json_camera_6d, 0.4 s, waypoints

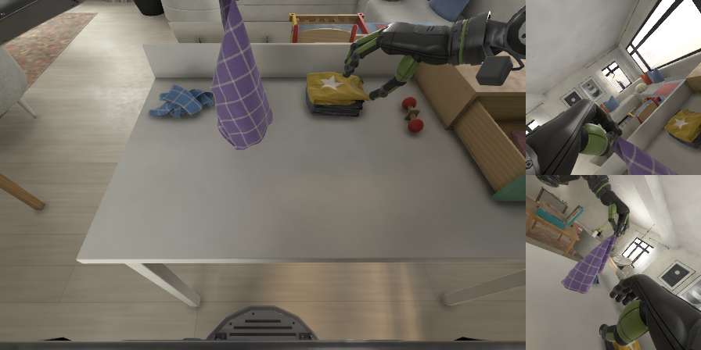R 189 -176 464, -35 33 88, -74 -67 -4, 50, tips 15 15 125, 21 79 125, 4 79 125, -13 80 122, -28 81 109. L -51 -295 400, 21 5 98, -29 96 2, 0, tips 10 -50 120, 22 -50 126, 4 -60 124, -12 -49 121, -27 -52 110. Base. Head 0 54. Camera 1376, 0 -59 -81
{"right": {"position": [0.189, -0.176, 0.464], "rotation": [-0.570, 0.669, -0.476, -0.745, -0.666, -0.044], "gripper": 0.050, "thumb": [0.015, 0.015, 0.125], "index": [0.021, 0.079, 0.125], "middle": [0.004, 0.079, 0.125], "ring": [-0.013, 0.080, 0.122], "little": [-0.028, 0.081, 0.109]}, "left": {"position": [-0.051, -0.295, 0.400], "rotation": [0.933, 0.288, -0.215, -0.291, 0.957, 0.016], "gripper": 0.000, "thumb": [0.010, -0.050, 0.120], "index": [0.022, -0.050, 0.126], "middle": [0.004, -0.060, 0.124], "ring": [-0.012, -0.049, 0.121], "little": [-0.027, -0.052, 0.110]}, "base": [0.000, 0.000, 0.000], "head": [0.000, 0.942]}

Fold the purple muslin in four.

{"right": {"position": [0.189, -0.176, 0.464], "rotation": [-0.570, 0.669, -0.477, -0.744, -0.666, -0.044], "gripper": 0.050, "thumb": [0.015, 0.015, 0.125], "index": [0.021, 0.079, 0.125], "middle": [0.004, 0.080, 0.125], "ring": [-0.013, 0.080, 0.121], "little": [-0.028, 0.081, 0.110]}, "left": {"position": [-0.051, -0.295, 0.400], "rotation": [0.934, 0.287, -0.214, -0.291, 0.957, 0.016], "gripper": 0.000, "thumb": [0.020, -0.080, 0.100], "index": [0.019, -0.025, 0.112], "middle": [0.004, -0.049, 0.120], "ring": [-0.012, -0.050, 0.121], "little": [-0.027, -0.051, 0.110]}, "base": [0.000, 0.000, 0.000], "head": [0.000, 0.941]}
